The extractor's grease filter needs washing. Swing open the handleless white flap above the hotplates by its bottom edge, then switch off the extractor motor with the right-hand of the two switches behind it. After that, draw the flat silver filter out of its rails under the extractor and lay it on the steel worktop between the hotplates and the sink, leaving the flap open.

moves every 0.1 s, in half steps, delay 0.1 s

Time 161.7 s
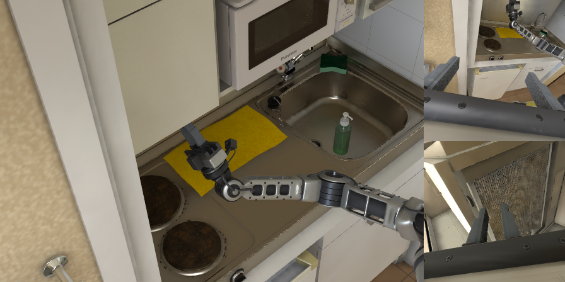C545 R473746517451420533448558563022e569811510 L510750336476534591596497527110e572785285

R501466494
R513488482501500498500
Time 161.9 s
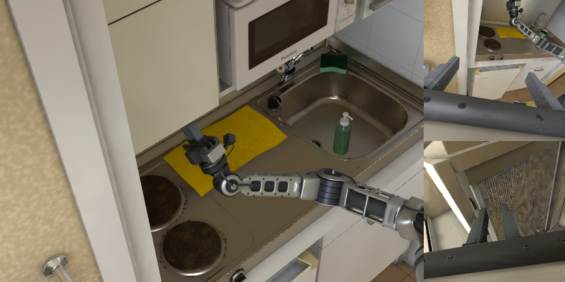C545 R473741517451419533448557563022e568808509 L510750336476534591596497527110e572785285

R525500471499500497500
R536498457497500498500
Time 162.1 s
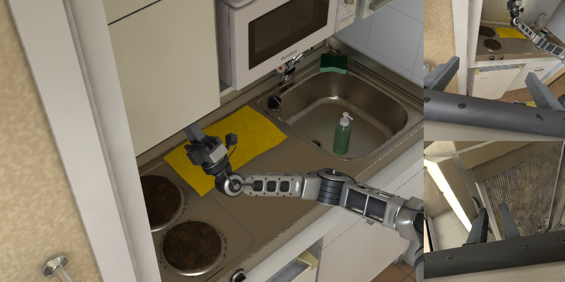C545 R476741514450420533449558563021e569810510 L509750336476534591596496527110e572785285

R548494443497500498500e517516511
R552488436497500498500e515512510
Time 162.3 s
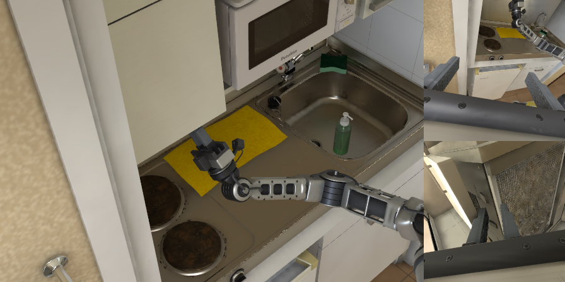C545 R479741509449421534449559562021e570811511 L509750336476534591596497527110e572785285

R555484435497500498500
R553478434497500498500
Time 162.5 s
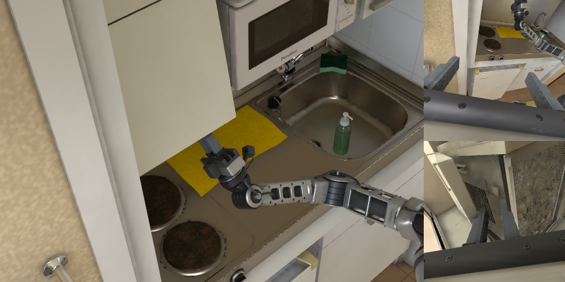C545 R487739500448422535450561561021e572813512 L509750336476534591596496527110e572785285

R552476436495500497500
R550474439495500497500
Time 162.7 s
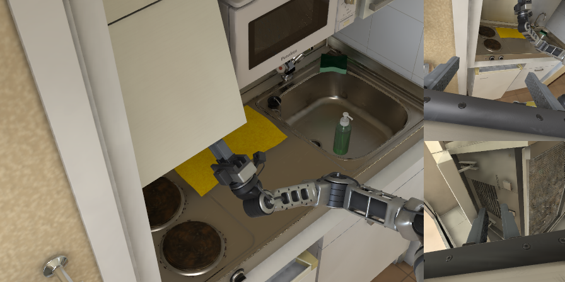C545 R491737495447423536451562561021e572814511 L509750336476534591596496527110e572785285

R541476450
R528480463498500499500
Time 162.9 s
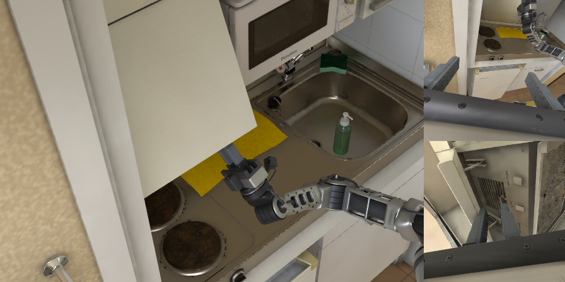C545 R497734487446425538452564559021e570814509 L510750336476534591596497527110e572785285

R513490482
R504496493
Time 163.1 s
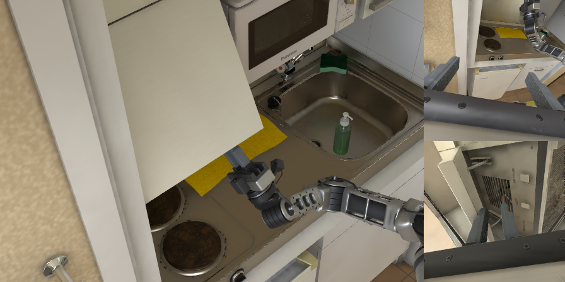C545 R499733485446425538452565559021e569814509 L510750336476534591596497527110e572785285

hold
hold
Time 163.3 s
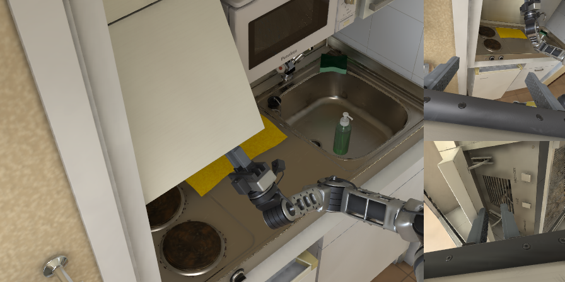C545 R499733485446425538452565559021e569814508 L509750336476534591596497527110e572785285

hold
hold
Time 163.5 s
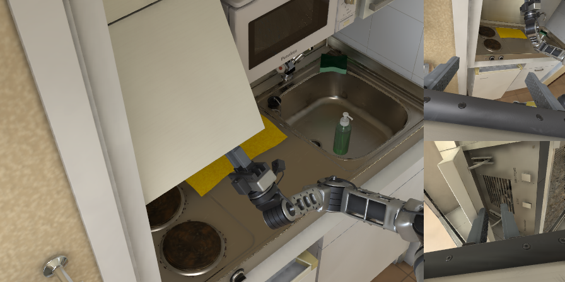C545 R499733485446425538452565559021e569814508 L510750336476534591596497527110e572785285

hold
hold
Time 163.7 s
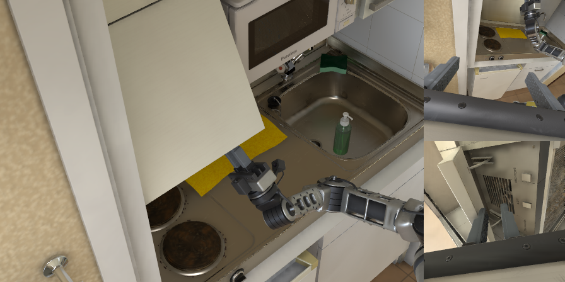C545 R499733485446425538452565559022e569814508 L510750336476534591596497527110e572785285

hold
hold
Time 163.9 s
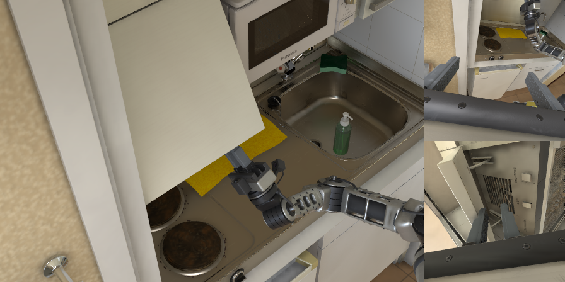C545 R499733485446425538452565559022e569814508 L510750336476534591596497527110e572785285

hold
hold
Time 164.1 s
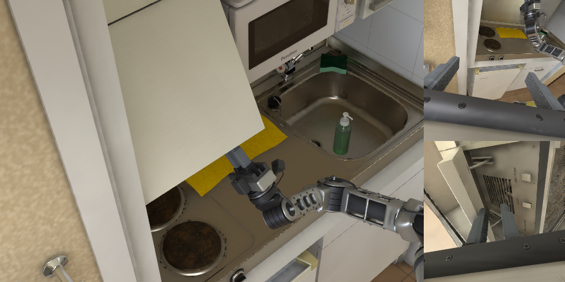C545 R499733485446425538452565559022e569814508 L510750336476534591596497527110e572785285

hold
hold
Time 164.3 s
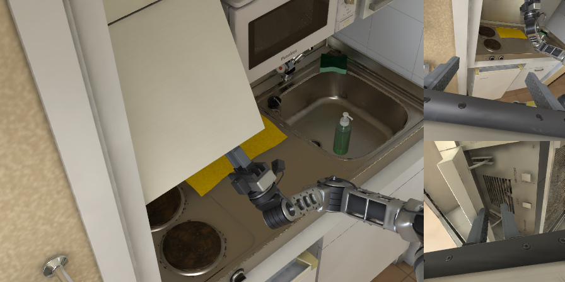C545 R499733485446425538452565559022e569814508 L510750336476534591596497527110e572785285

hold
hold
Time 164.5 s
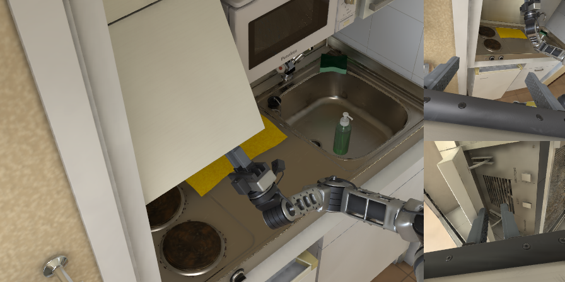C545 R499733485446425538452565559022e569814508 L510750336476534591596497527110e572785285

hold
hold
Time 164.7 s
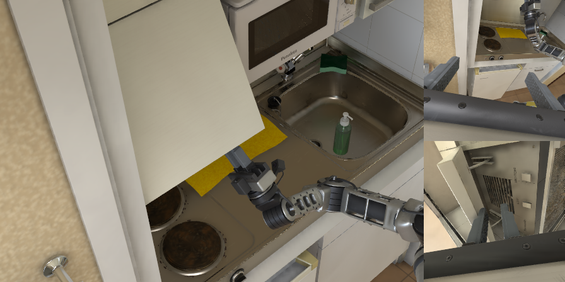C545 R499733485446425538452565559022e569814508 L510750336476534591596497527110e572785285

hold
hold
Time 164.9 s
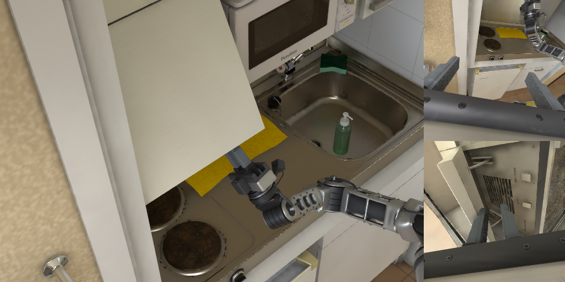C545 R499733485446425538452565559022e569814508 L510750336476534591596497527110e572785285

hold
hold
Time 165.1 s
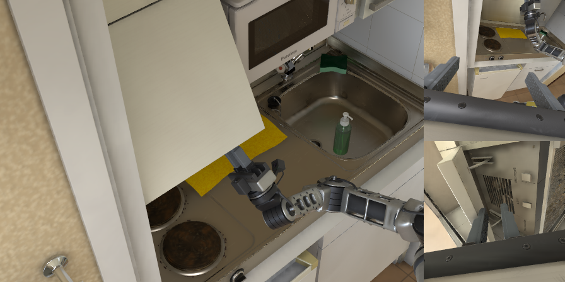C545 R499733485446425538452565559022e569814508 L510750336476534591596497527110e572785285

hold
hold
